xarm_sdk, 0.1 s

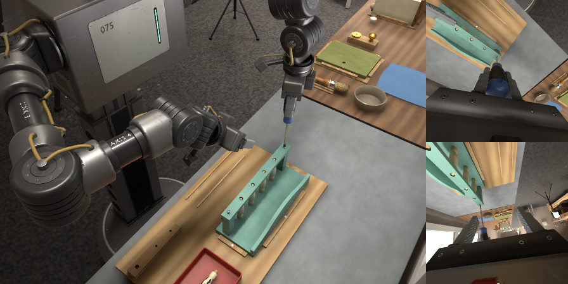R 429 58 234, -9 69 -72, -99 -13 0, 84. L 488 199 275, 0 1 -100, -49 87 1, 32. Base. Camera 860 -433 925, -49 47 -74, 71 71 -2
right.set_servo_cartesian([429.2, 57.7, 234.4, 179.7, 44.2, -82.9])
right.set_gripper_position(649)
left.set_servo_cartesian([488.4, 199.2, 274.6, 179.5, 0.1, -150.9])
left.set_gripper_position(244)
base.move(0.0, 0.0, 0.0)

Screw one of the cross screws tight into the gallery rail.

right.set_servo_cartesian([429.6, 57.7, 234.3, 179.7, 44.2, -82.9])
left.set_servo_cartesian([492.4, 200.9, 272.4, 179.7, 0.2, -150.8])
left.set_gripper_position(0)
